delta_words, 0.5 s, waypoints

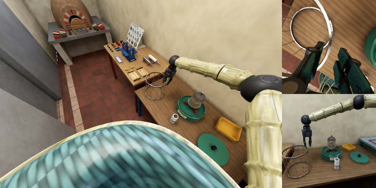R 250 653 652, -5 100 4, 75 6 -66, 32. Base. Camera 1624, 0 80 61, 100 0 0

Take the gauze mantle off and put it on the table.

R right 88 up 49 near 54 tipnear 1 tipright 1 open 3 B500500500
